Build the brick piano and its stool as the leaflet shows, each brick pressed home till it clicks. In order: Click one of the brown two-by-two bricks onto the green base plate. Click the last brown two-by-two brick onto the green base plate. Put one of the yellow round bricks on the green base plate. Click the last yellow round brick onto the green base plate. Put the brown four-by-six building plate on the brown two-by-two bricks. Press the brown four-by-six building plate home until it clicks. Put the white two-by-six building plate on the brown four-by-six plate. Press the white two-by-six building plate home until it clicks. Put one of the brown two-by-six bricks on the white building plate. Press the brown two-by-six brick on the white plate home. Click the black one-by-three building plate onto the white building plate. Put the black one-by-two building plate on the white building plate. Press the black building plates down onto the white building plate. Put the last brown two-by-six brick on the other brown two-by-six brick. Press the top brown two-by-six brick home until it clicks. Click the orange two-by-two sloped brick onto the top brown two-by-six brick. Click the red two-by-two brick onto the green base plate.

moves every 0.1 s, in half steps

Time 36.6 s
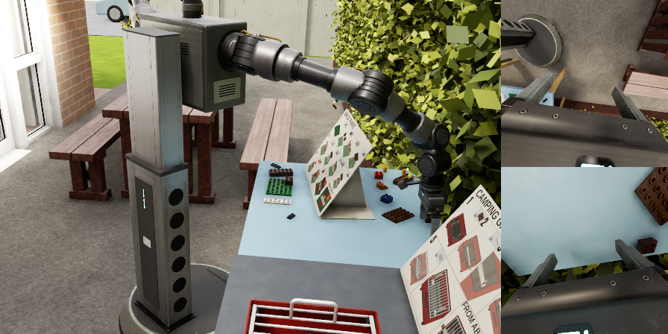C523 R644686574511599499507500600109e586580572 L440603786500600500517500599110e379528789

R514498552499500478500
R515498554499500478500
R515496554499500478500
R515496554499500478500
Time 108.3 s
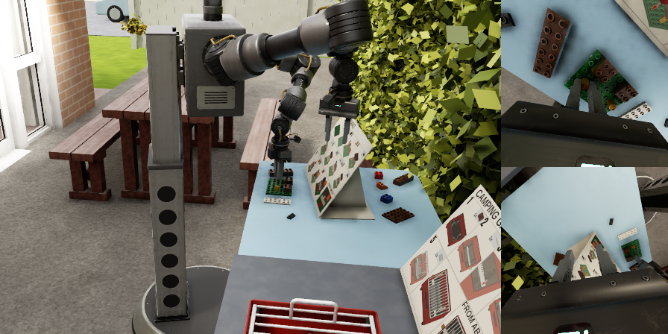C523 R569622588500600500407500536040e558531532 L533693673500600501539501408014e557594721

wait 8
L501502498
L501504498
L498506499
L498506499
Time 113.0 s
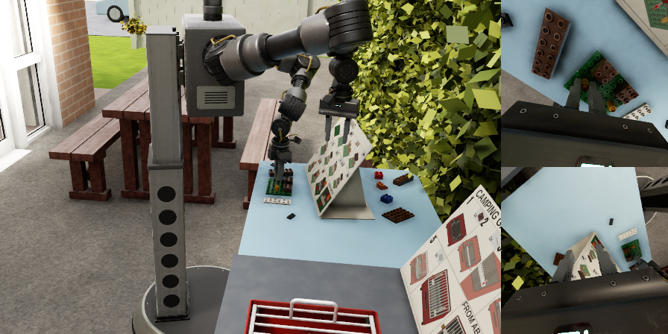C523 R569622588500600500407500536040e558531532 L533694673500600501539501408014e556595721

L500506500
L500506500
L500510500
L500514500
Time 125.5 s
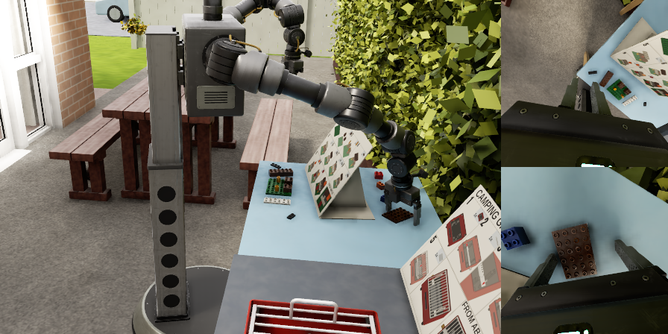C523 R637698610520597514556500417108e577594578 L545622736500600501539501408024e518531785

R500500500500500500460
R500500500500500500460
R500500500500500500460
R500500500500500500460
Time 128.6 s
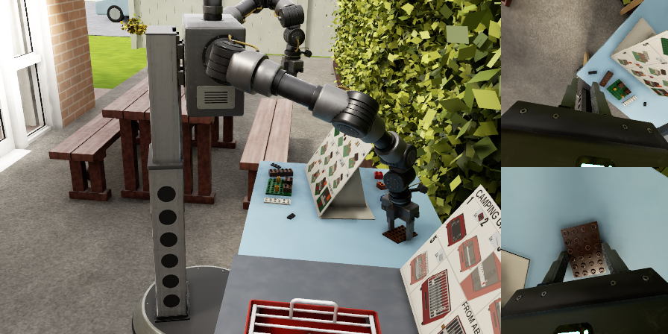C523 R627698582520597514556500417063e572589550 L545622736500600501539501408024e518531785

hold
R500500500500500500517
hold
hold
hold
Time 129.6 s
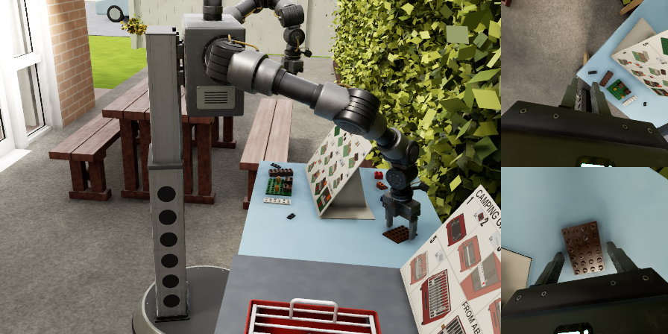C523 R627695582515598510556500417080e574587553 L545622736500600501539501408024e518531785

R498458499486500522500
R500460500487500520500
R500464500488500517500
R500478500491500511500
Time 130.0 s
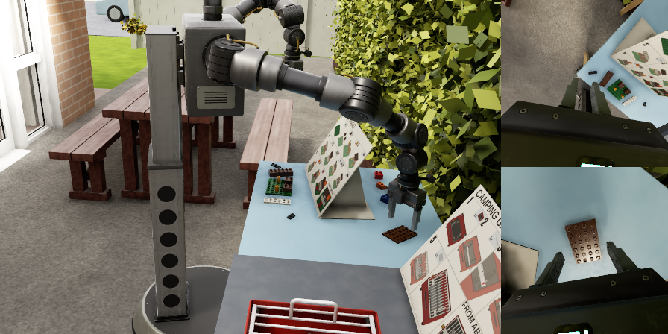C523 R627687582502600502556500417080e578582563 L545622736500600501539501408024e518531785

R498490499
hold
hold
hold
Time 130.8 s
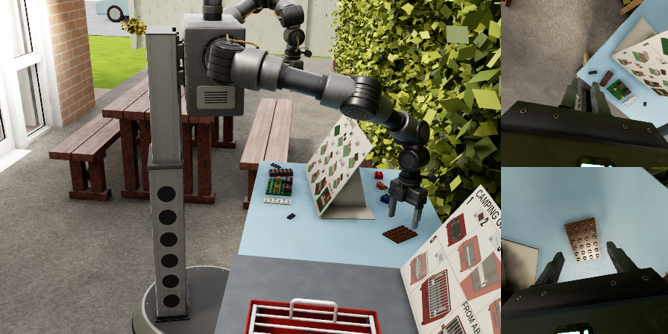C523 R627688582499600500556500417084e578582566 L545622736500600501539501408024e518531785

R502550501
R504542502
R500536500
R500530500
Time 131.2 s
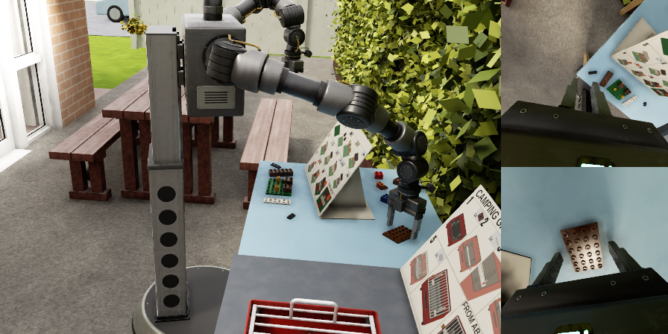C523 R627697582499600500557500418086e577590571 L545622736500600501539501408024e518531785

R498520499
hold
hold
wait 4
R500500500500500500460
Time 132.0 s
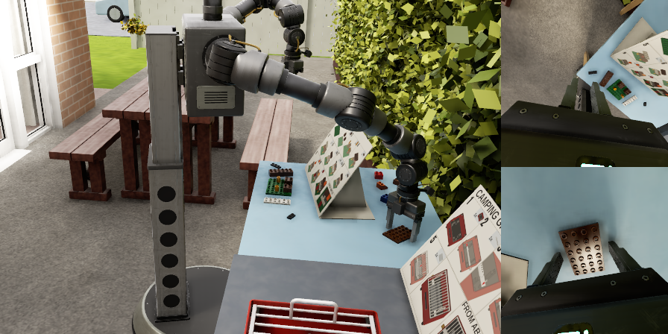C523 R627698582500600499557500418086e577592572 L545622736500600501539501408024e518531785

R500500500500500500460
R500500500500500500460
R500500500500500500460
R500500500500500500460
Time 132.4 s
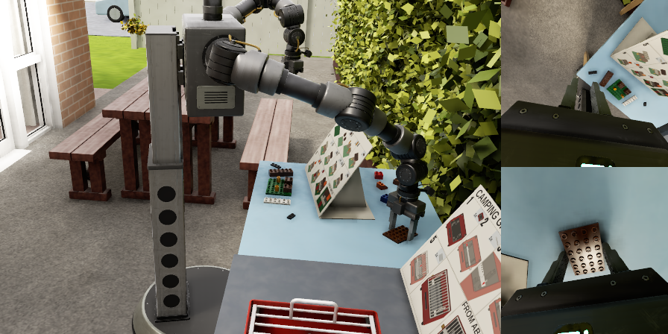C523 R627698582500600499557500418063e577593573 L545622736500600501539501408024e518531785

R500500500500500500490
R500500500500500500490
R500500500500500500490
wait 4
R498470499
R490444498
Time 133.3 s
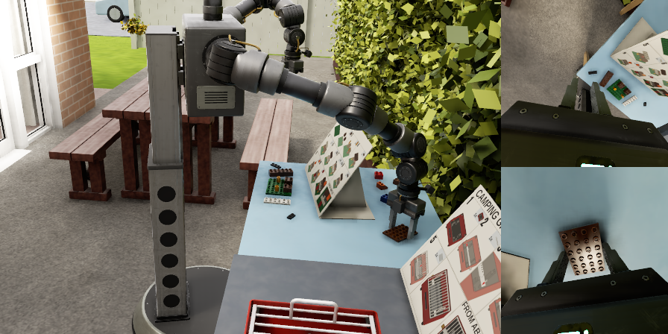C523 R627695582500600499557500418063e577591572 L545622736500600501539501408024e518531785

R467426492502496501500
R436434487502490501500
R414442481500486500500
R401450482500484500500
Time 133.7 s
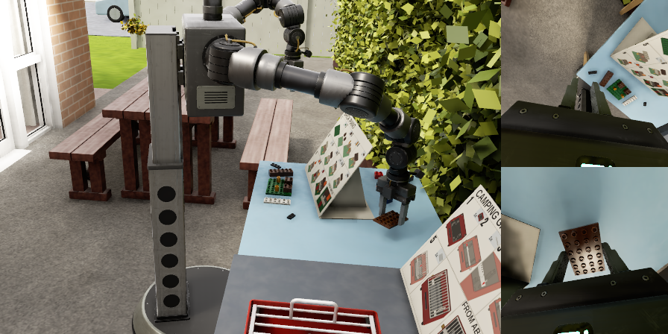C523 R615683579501600499562499422063e575577553 L545622736500600501539501408024e518531785

R393456480501484503500
R392456482501482503500
R389458488501482503500
R389462498499482502500
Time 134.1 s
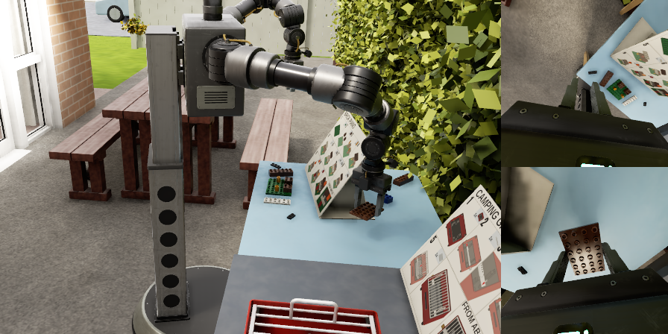C523 R593674577501600500571500430063e568570536 L545622736500600501539501408024e518531785

R388468511499482502500
R388472524499482502500
R391478537501482503500
R393484548501480503500
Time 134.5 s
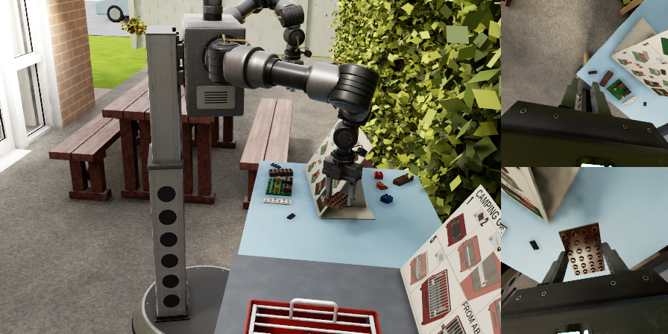C523 R572668582500600500580500439063e564567530 L545622736500600501539501408024e518531785

R399490558499480502500
R405494565499482502500
R412498574499482502500
R415502582499482502500e557520622
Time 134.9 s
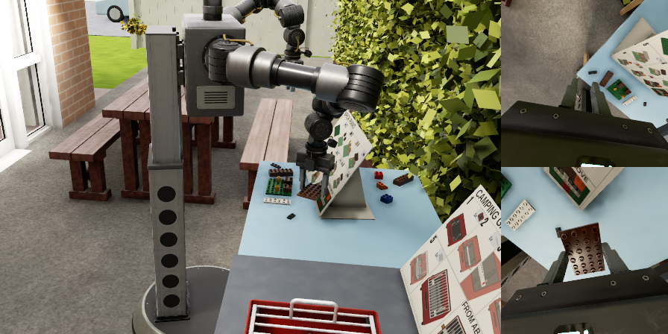C523 R553667595500600500587500450063e571570542 L545622736500600501539501408024e518531785

R422504590500482500500e557520646
R428508593500480500500e547526659
R438512599499480502500e531530665
R449516604499480502500e518528659
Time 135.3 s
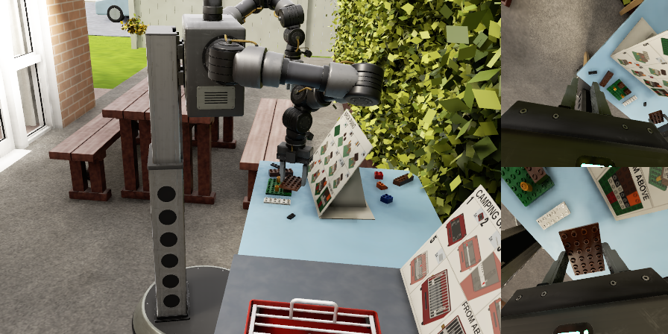C523 R541669611500600499592500461063e581575573 L545622736500600501539501408024e518531785

R464520609502482501500e501526645
R476522612502482501500
R489526611500484500500
R500528612500482500500
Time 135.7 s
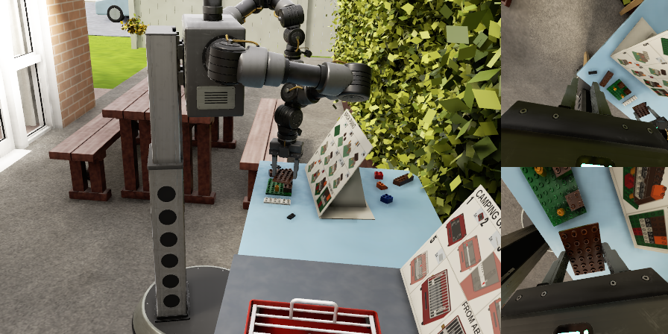C523 R536674636499600499596500474063e580580599 L545622736500600501539501408024e518531785

R505530610501482498500
R508528604503484499500
R509528592503484499500
R507526573502486501500
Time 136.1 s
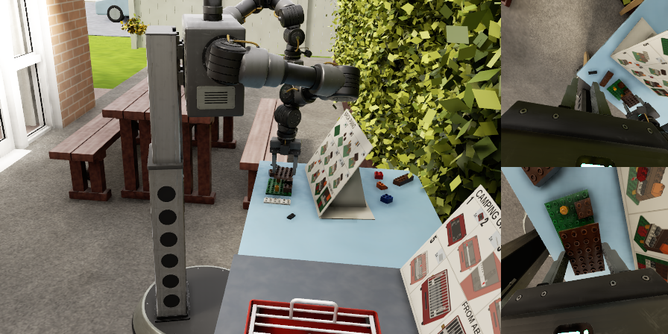C523 R537680656500600499599500485063e575585615 L545622736500600501539501408024e518531785

R507532553
R504538535
R503542519
R501540507
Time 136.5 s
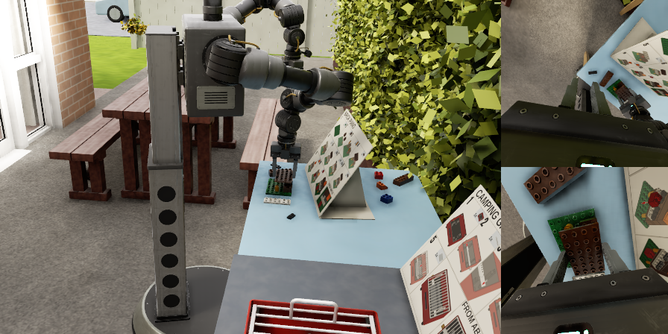C523 R538688662499600500599501487063e572590620 L545622736500600501539501408024e518531785

R499526502
hold
hold
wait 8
R503500499
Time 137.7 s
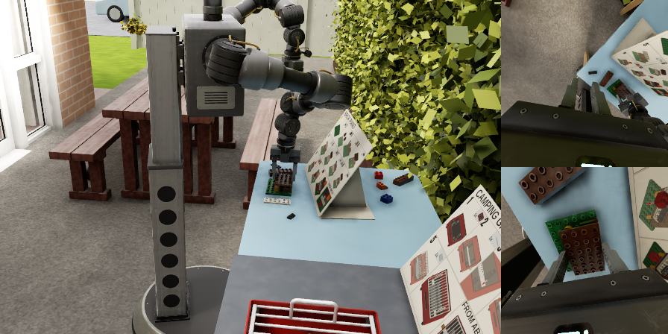C523 R538690662499600500599501487063e571593620 L545622736500600501539501408024e518531785

R503502499500498500500
R503504499
R500506500
hold
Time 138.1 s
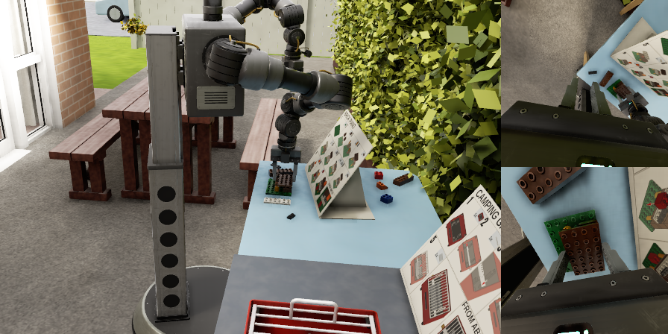C523 R538691662499600500599501488063e571593620 L545622736500600501539501408024e518531785

R500504500
R500506500
R500510500
R500512500
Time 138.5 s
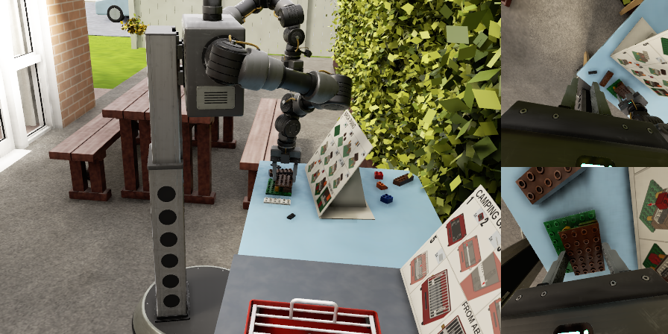C523 R538691662500600500599500488063e571593620 L545622736500600501539501408024e518531785

R500514500500500500500
hold
hold
R500512500
R500510500
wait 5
R500500500e501492503
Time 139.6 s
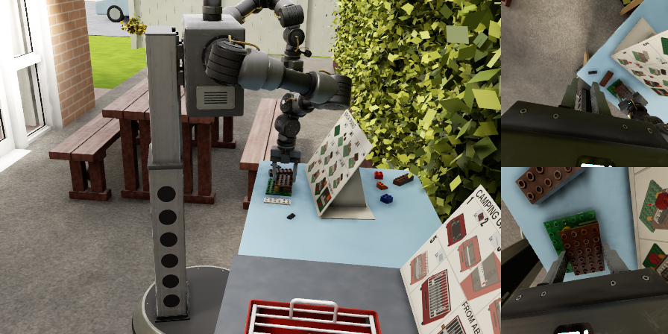C523 R538691662500600500599500488063e571593620 L545622736500600501539501408024e518531785

R501492498
R500488500
R500488500
hold
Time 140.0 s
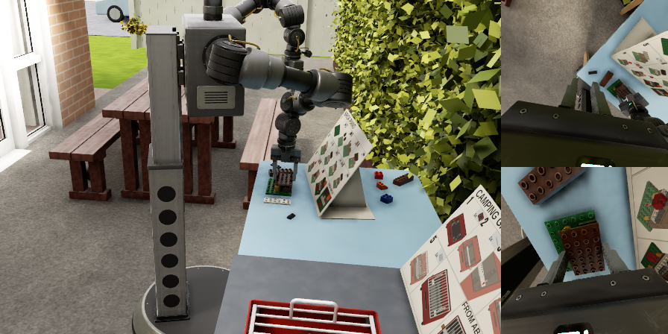C523 R538689662500600500599500488063e571591620 L545622736500600501539501408024e518531785

R498500499
R500504500
R500504500
hold
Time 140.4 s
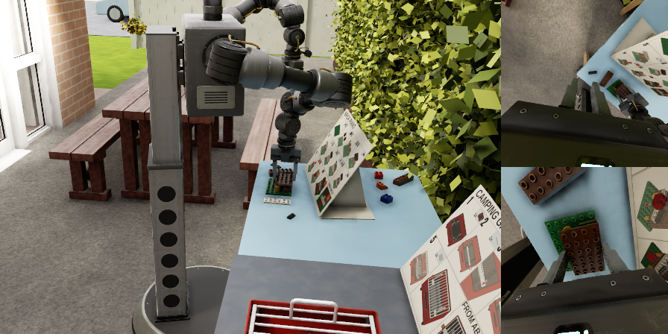C523 R538690662500600500599500488063e571591620 L545622736500600501539501408024e518531785

hold
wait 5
R500502500
R500504500
R500506500500502500500
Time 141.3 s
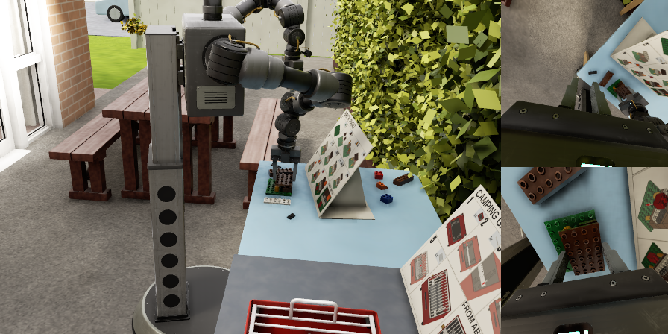C523 R538690662500600500599500488063e571592620 L545622736500600501539501408024e518531785

R500506500
hold
R500504500
R500506500
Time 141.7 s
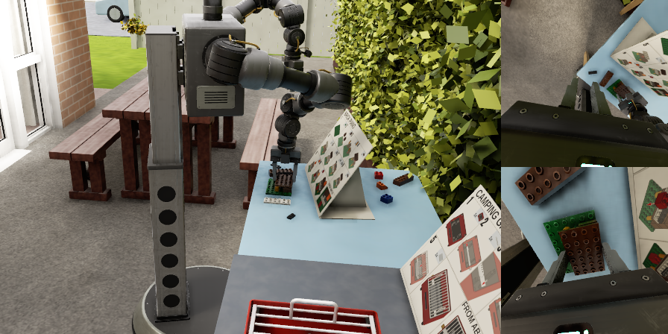C523 R538691663500600500599500487063e571592620 L545622736500600501539501408024e518531785

R500510500
R500512500
R501514498
hold
hold
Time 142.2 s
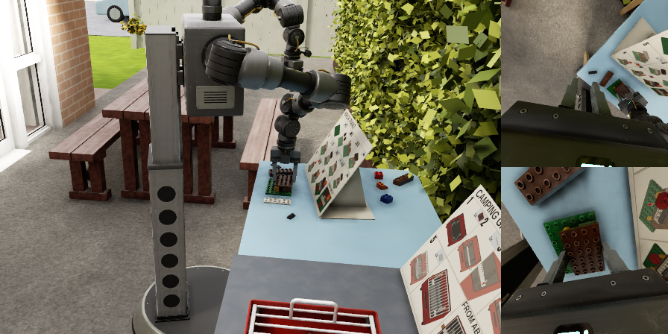C523 R538691663500600500599500487063e570593621 L545622736500600501539501408024e518531785

R501510498
R501508498
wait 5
R501508498499500502510
hold
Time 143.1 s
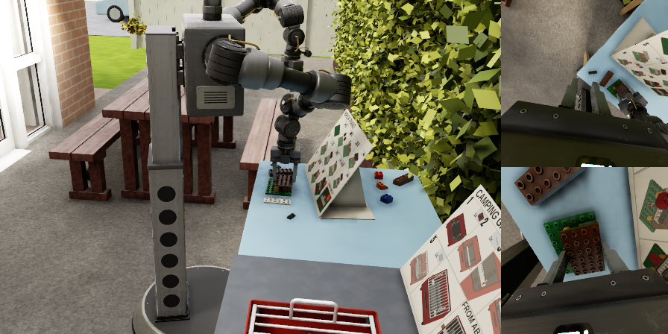C523 R538691663500600500599500487063e570593620 L545622736500600501539501408024e518531785

hold
R500500500
R500488500
R500472500
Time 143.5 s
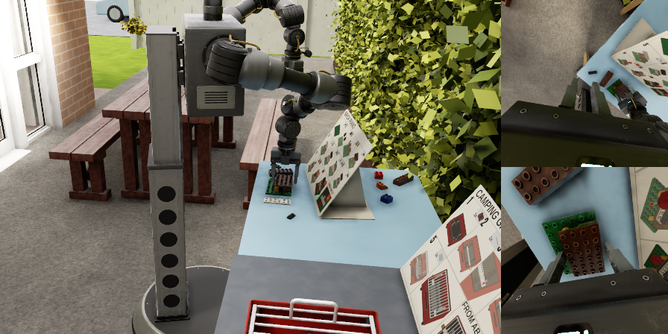C523 R538692662499600499599500487073e570593620 L545622736500600501539501408024e518531785

R500468500
R500478500
R503492499
R511500496
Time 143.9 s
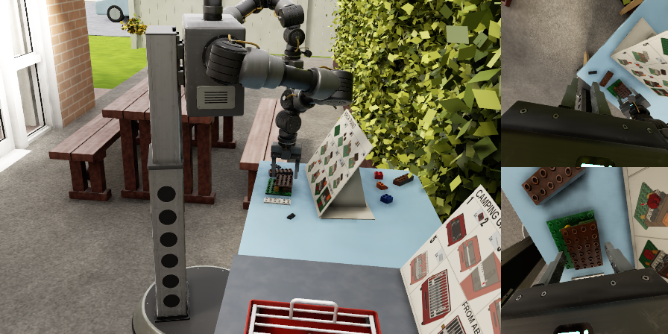C523 R538687662500600499599500487073e571590620 L545622736500600501539501408024e518531785

R513504495
R509504495
hold
hold
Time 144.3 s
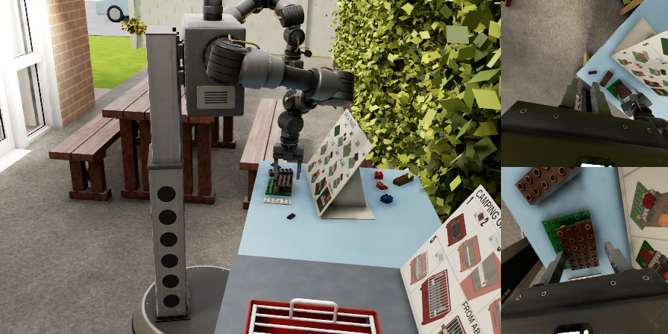C523 R540688662499600499599500487073e572590619 L545622736500600501539501408024e518531785

R500500500501500498460
R500500500501500498460
R500500500500500500460
R500500500500500500460
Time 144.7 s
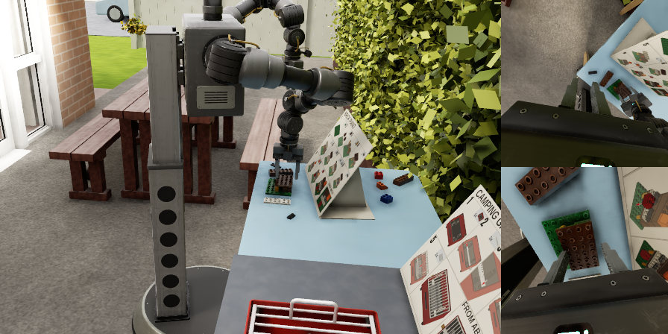C523 R540688662500600500599500487055e572590619 L545622736500600501539501408024e518531785

R500500500500500500467
hold
hold
hold
R500502500
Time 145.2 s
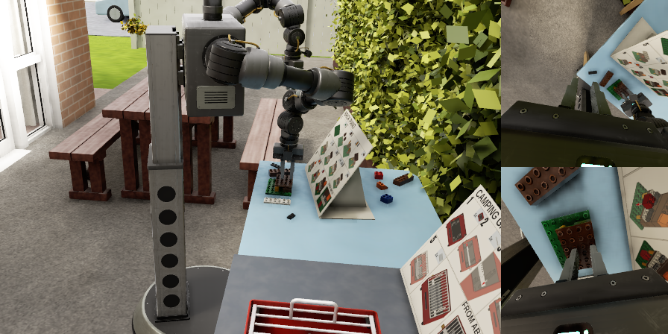C523 R540688662500600500599500487022e572590619 L545622736500600501539501408024e518531785

R500506500
R500510500
R500516500
R500518500
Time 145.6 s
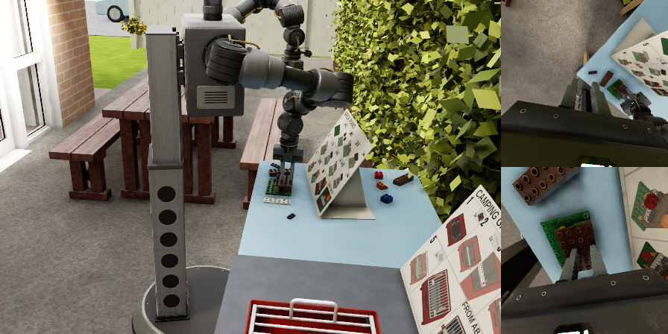C523 R540689662500600500599500487022e572591619 L545622736500600501539501408024e518531785

R500522500
R501528498
R501532498
R501530498
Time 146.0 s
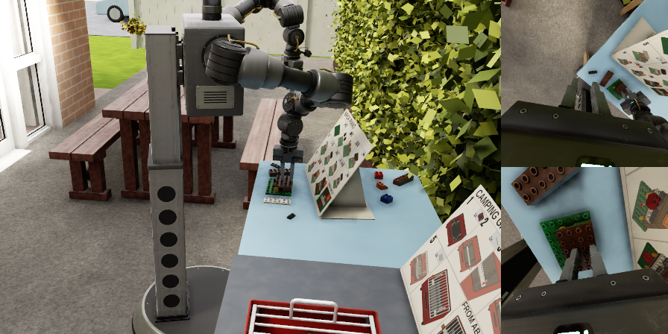C523 R540690662500600500599500487021e572591619 L545622736500600501539501408024e518531785

R501532498
R501526498
R501516498
R501508498
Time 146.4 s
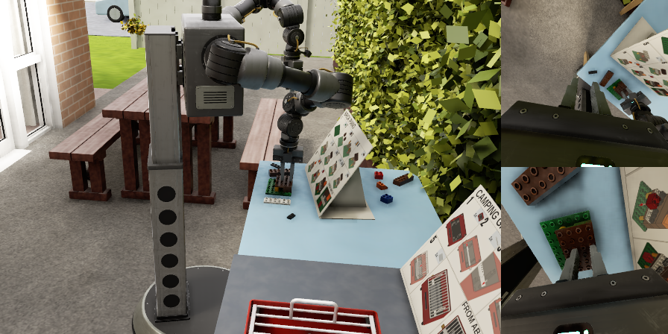C523 R540690662500600500599500487021e572591619 L545622736500600501539501408024e518531785

R501504498
R501502498
hold
hold
hold
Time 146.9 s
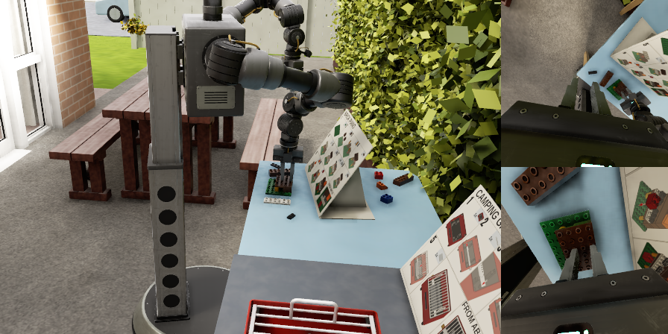C523 R540690662500600500599500487022e572591619 L545622736500600501539501408024e518531785

R498480495
R494462484500500500530
R485462460
R475480434500500500540
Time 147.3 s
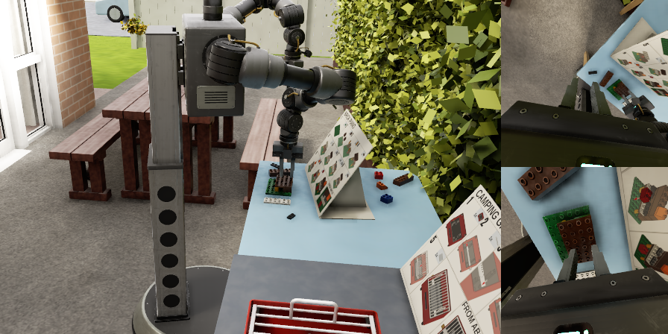C523 R539684658500600500599500487034e573588617 L545622736500600501539501408024e518531785

R470498416500500500540
R467508413500500500540
R469512418499500502538
R473510433499502502533
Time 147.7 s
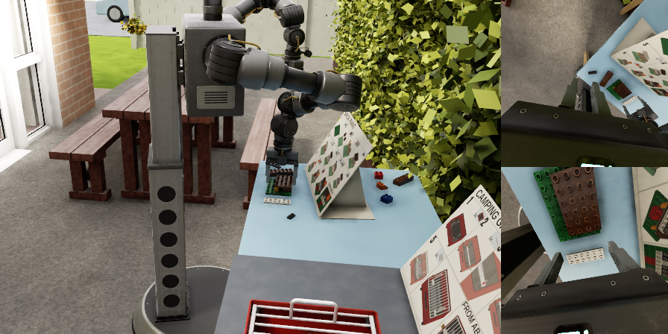C523 R533685642500600500599500487092e576591607 L545622736500600501539501408024e518531785

R482508448e503508475
R486506463e502504486
R494504480e501500492
Re500502496
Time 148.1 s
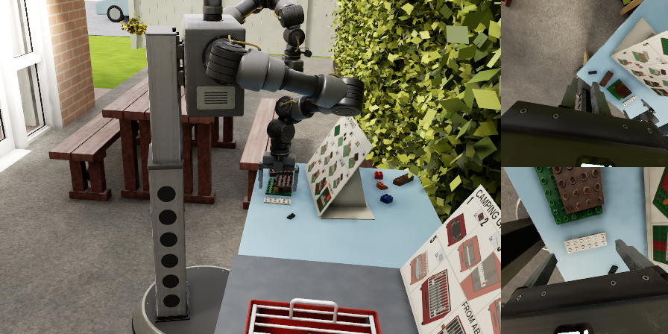C523 R530686634500600500599500486110e576592603 L545622736500600501539501408024e518531785

hold
hold
hold
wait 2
R499520497500498500500
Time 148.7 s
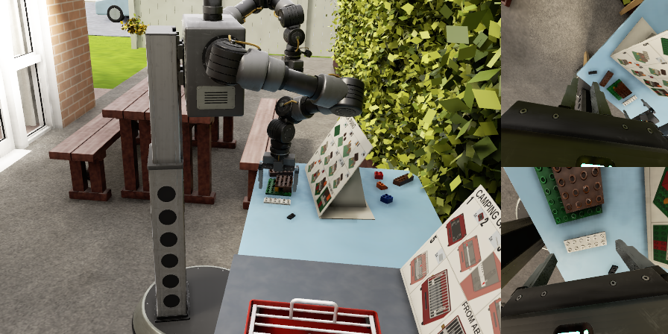C523 R530686634500600500599500486110e576592602 L545622736500600501539501408024e518531785

R502538496
R500548496
R503542497
R501536498
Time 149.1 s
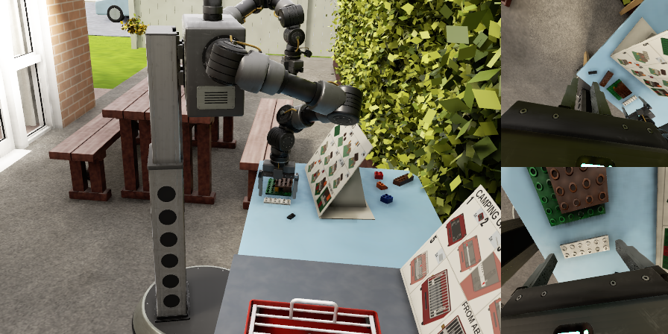C523 R530694633499600500599501487110e575599600 L545622736500600501539501408024e518531785

R501530498
R498518499
R500508500
hold
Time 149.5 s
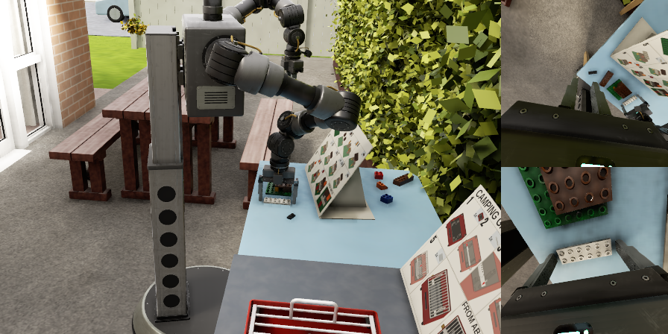C523 R530698633500600500599500487110e573602598 L545622736500600501539501408024e518531785

hold
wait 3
R500500500500500500460
R500500500500500500460
R500500500500500500460
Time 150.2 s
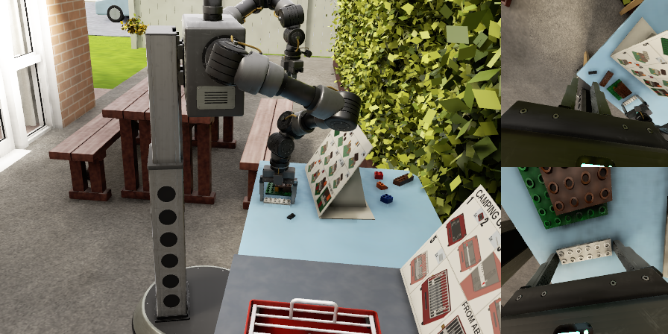C523 R530698633500600500599500487095e573602598 L545622736500600501539501408024e518531785

R500500500500500500460
R498500499500500500490
R498500499500500500490
R500500500500498500490
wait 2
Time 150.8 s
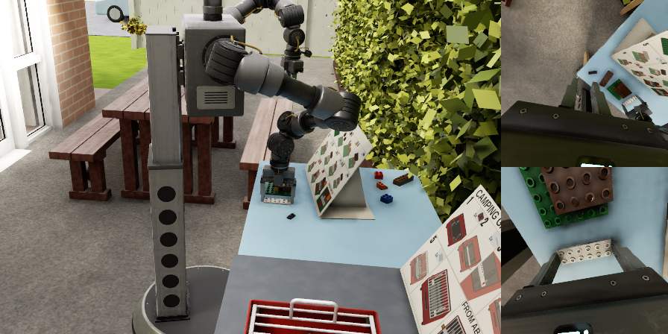C523 R530698633500600500599500488095e573602598 L545622736500600501539501408024e518531785

hold
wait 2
R499470502
R500444504500502500500
R501442513500508500500
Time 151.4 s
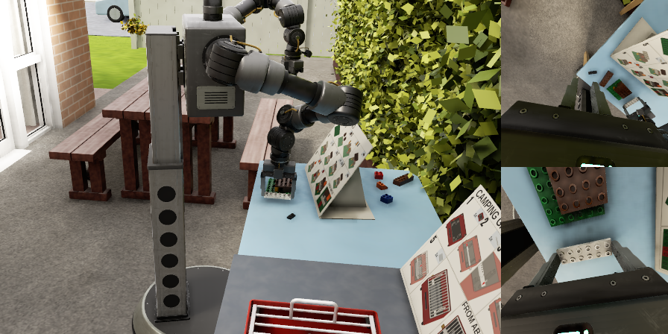C523 R531692634500600500599500487095e575598600 L545622736500600501539501408024e518531785

R501460518498516499500
R503476519498526499500
R503486517500536500500
R503492519500542500500
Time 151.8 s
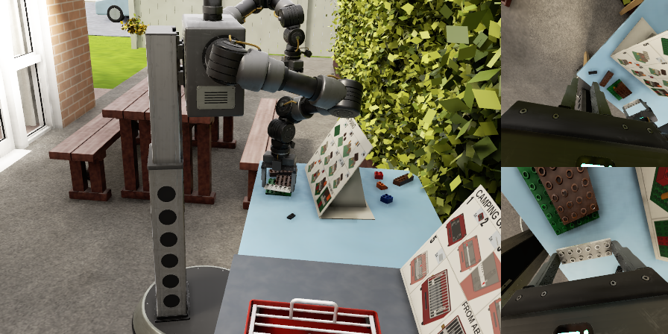C523 R531687638500600500595500467095e575594604 L545622736500600501539501408024e518531785

R504492521500542500500
R502492525500542500500
R503492528500542500500
R503492528500542500500
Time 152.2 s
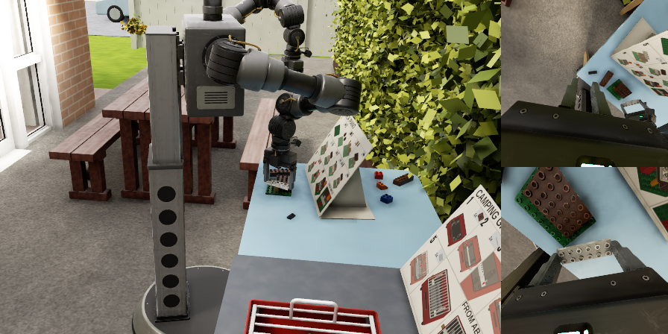C523 R531685643499600500581500441095e575593607 L545622736500600501539501408024e518531785

R504492526500542500500e497490521
R504492526501542498500
R503492528501542498500e498482528
R503492528500542500500e499472530
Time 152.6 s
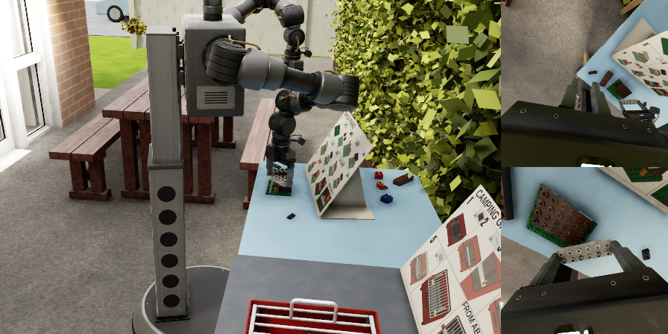C523 R532684648500600500561500421095e574591611 L545622736500600501539501408024e518531785

R504492526500542500500e498474528
R503492528500542500500
R503492528500542500500
R505492528500542500500
